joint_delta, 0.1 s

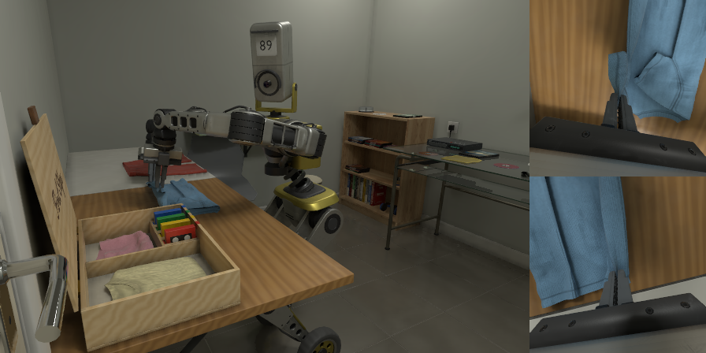R joints 100 68 -100 110 -84 70 -50, 447 -266 42, 20 24 -95, 98 -1 20, 3. L joints 106 20 -96 88 -79 79 -34, 486 18 104, 13 -15 -98, -97 18 -16, 4. Torso joints 256. Base. Camera 738 1091 423, -49 -83 -27, -86 51 1

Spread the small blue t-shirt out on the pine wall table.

R498518501530473480513497 L515518497555478485569499
